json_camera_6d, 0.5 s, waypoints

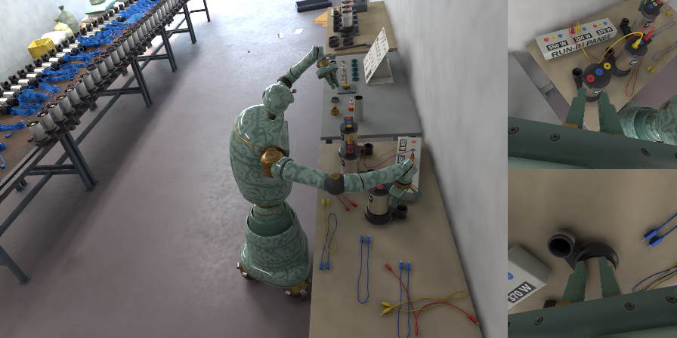R 627 149 1748, 4 70 71, -69 54 -49, 20. L 447 -457 2172, 47 88 -7, -85 42 -32, 19. Base. Camera 1428, -17 -78 -61
{"right": {"position": [0.627, 0.149, 1.748], "rotation": [0.726, 0.466, -0.507, -0.687, 0.537, -0.490], "gripper": 0.020}, "left": {"position": [0.447, -0.457, 2.172], "rotation": [0.249, -0.211, -0.945, -0.847, 0.425, -0.319], "gripper": 0.019}, "base": [0.000, 0.000, 0.000]}

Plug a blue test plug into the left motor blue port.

{"right": {"position": [0.555, 0.227, 1.721], "rotation": [0.345, 0.827, -0.444, -0.939, 0.313, -0.146], "gripper": 0.020}, "left": {"position": [0.447, -0.457, 2.172], "rotation": [0.250, -0.211, -0.945, -0.847, 0.425, -0.319], "gripper": 0.019}, "base": [0.000, 0.000, 0.000]}
